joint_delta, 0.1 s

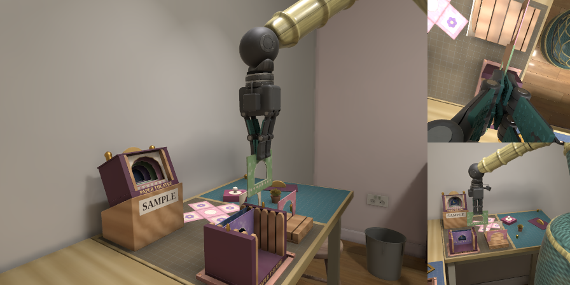R joints 145 -5 33 91 -18 -58 -36, 717 111 228, -1 -1 -100, -97 23 1, 1. Torso joints 537. Camera 578 709 317, 39 -91 -11, -92 -39 -3

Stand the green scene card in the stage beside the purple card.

R485463517457514489517499
